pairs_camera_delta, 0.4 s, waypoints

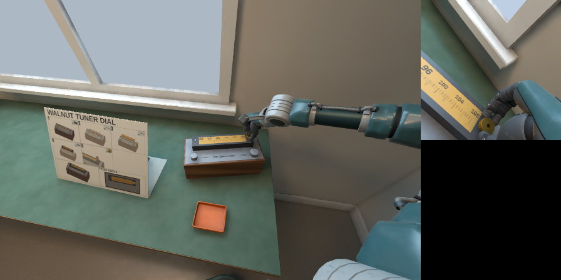R 160 -19 672, 1 68 73, -23 -71 67, 16, tips 16 33 124, 23 64 125, 5 63 125, -10 42 56, -22 42 51. Base. Camera 1433, 0 -68 -73

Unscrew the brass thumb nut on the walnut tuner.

position x=+2 y=-2 z=+0 rotation rx=-0.3 ry=-22.0 rz=-23.2 grip=-15 thumb thumb_x=-1 thumb_y=+24 thumb_z=-10 index index_x=-2 index_y=-13 index_z=-4 middle middle_x=+0 middle_y=-11 middle_z=-5 ring ring_x=+0 ring_y=+2 ring_z=-1 little little_x=+0 little_y=+0 little_z=-1 | base forward=+0 left=+0 turn_left=+0.0
